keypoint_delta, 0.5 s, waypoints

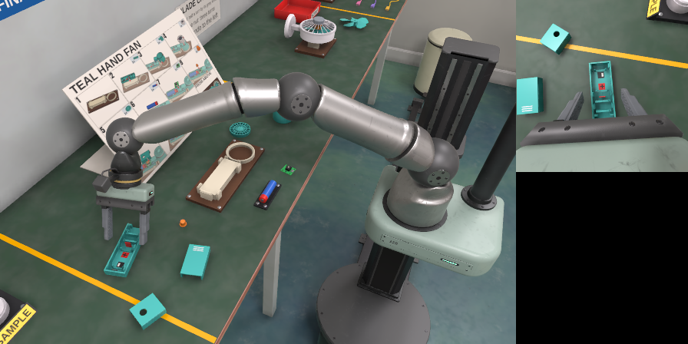R -289 735 565, -8 88 -47, -99 0 17, 70. Base. Camera 775, 0 69 72, 100 0 0

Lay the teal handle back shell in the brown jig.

R497523487462500507541500493 B500500500
